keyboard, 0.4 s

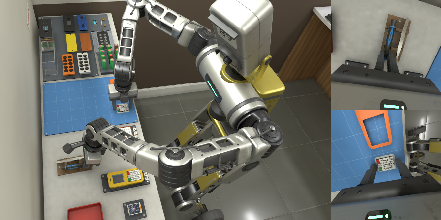R -58 991 778, 0 100 0, 97 0 26, 56. L -163 982 499, -25 97 -7, -26 1 96, 10. Base. Camera 1006, 10 78 61, 99 -12 0

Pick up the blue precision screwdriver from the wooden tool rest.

L> r19 x10
